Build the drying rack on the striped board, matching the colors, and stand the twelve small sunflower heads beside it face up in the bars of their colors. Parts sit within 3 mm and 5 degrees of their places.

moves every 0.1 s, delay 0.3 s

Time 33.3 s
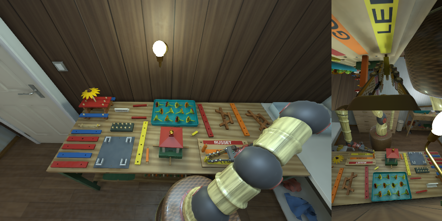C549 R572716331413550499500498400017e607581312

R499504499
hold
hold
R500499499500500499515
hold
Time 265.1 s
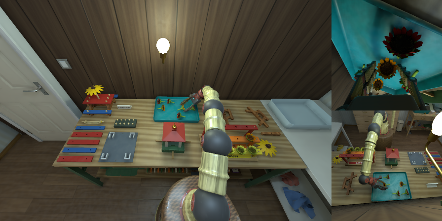C549 R541726459440580503530526408067e561627362

hold
hold
R500498498500500500495
hold
hold
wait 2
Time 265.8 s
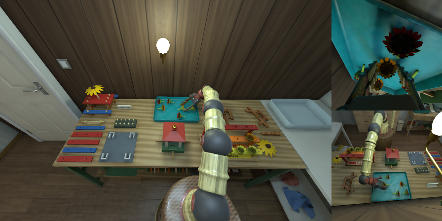C549 R541726459440580503530526408057e561627362

hold
R504491498
R510481496
R518469491501501498500
R524464483501501495500
R528463474502502492500
R529469466502502490500
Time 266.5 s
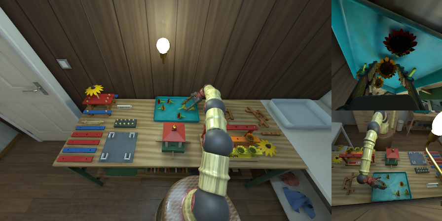C549 R545720457441580504529526408057e563621359

R529473462501503489500
R530475461501503488500
R529476460501503487500
R529476459501503487500
R529476459500504487500
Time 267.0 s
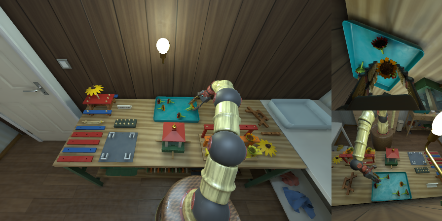C549 R561704441456589511529525408057e564591345

R529476460500504487500
R529476460500504487500
R530475460499504487500
R530475460499504488500
R530475460499505487500
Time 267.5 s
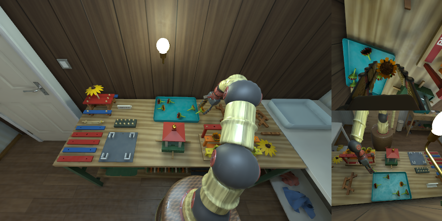C549 R579691418481597516527521406057e561570325

R530476460499505487500
R529476460499505487500
R529476460498505487500
R530476460498506487500
R530477459498506486500
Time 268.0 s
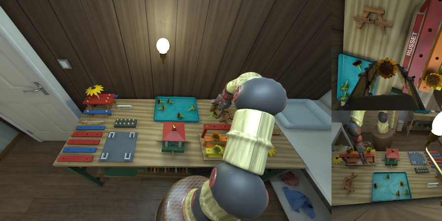C549 R593680400502599517523516404057e557556305

R531478459498506486500
R530480459497507486500
R529484460497508486500
R528489463497508485500
R526494466497507485500
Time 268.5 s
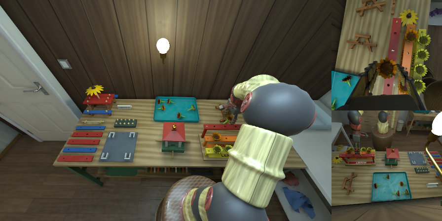C549 R610669379527596513515509402057e551549289

R521504472497507486500
R516514480497507487500
R509521489497506489500
R503523496498504492500
R500519499
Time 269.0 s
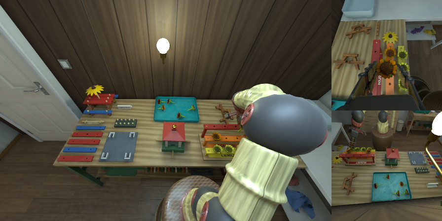C548 R622669363550586503503502400057e549550284

R499513498
R500506498
R500502498
hold
R499499499500500499500
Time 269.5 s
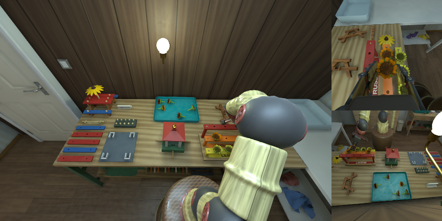C549 R623679362556583500500500400057e550555288

hold
hold
hold
hold
hold
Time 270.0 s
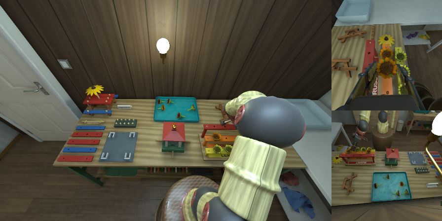C549 R623679362557582500500500400057e550555288

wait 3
R499500498
R499502499
R499503499500500501500
R499503499
R499503499
R499503499
R499503499
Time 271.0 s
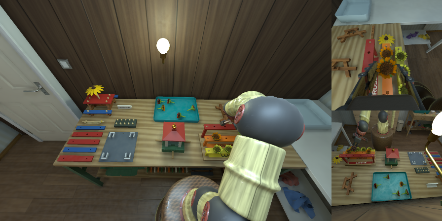C549 R623681362556583500500500400057e550556289

R499503499
R500503499
R500504499
R499504499
R499504499
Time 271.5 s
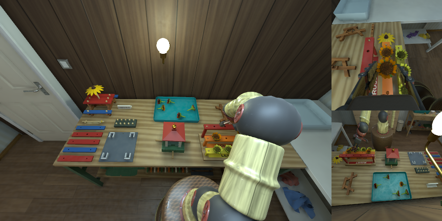C549 R623684362556583500500500400057e551557290

R499504498
R500504498
R500504498
R499504499
R499504499
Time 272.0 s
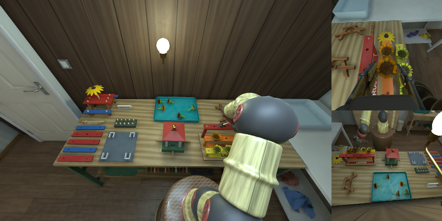C549 R623687362556583500500500400057e552558292

R499504499
R499504498
R500503499
R500503499
R499504499
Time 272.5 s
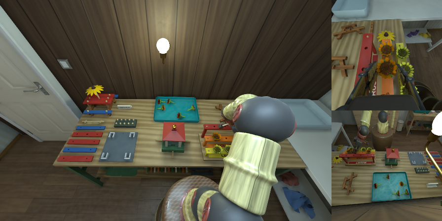C549 R623690362556583500500500400057e552560293

R499504499
R499503499
R500503498
R500504498
hold
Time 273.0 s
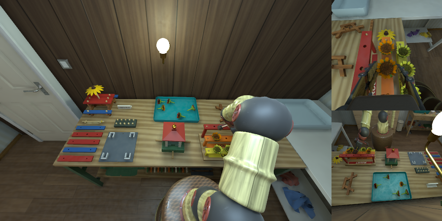C549 R623693362556583500500500400057e553561295

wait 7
R499498499500500500510
R499498499500500500508
hold
hold
hold
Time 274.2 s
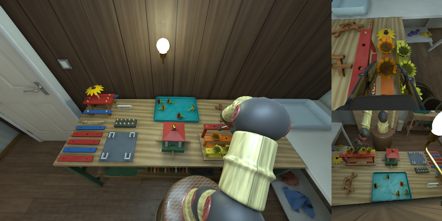C549 R623694362556583500500500400057e553562295

hold
R499496499
R497489499
R493479499
R490468498
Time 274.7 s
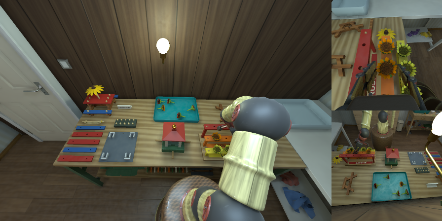C549 R623694362556583500500500400065e553562295

R488463498
R490466499
R494473499
R497481499
R498487499
